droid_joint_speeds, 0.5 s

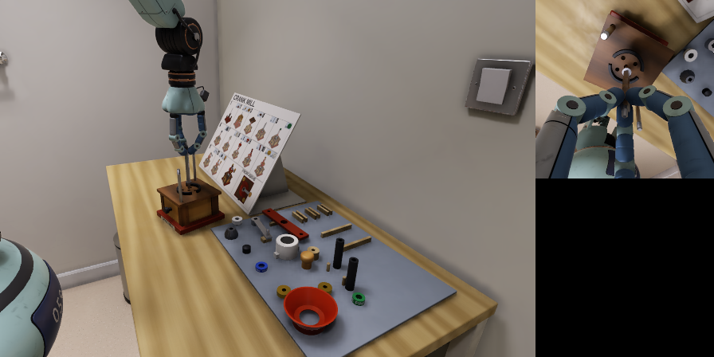R joints -33 23 110 -2 44 113, 383 257 190, -1 2 -100, 20 -98 -2, 4, tips 0 -9 147, 8 5 146, -10 6 146. Torso joints 317. Base. Camera 210 -494 428, 43 81 -39, 89 -46 3

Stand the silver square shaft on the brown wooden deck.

[0.01, 0.03, 0.03, 0.03, -0.07, -0.04, 1.00, 0.000, 0.000, 0.000, 0.001, 0.002, 0.002, -0.002, -0.001, 0.001, 0.000, 0.000, 0.000, 0.000]
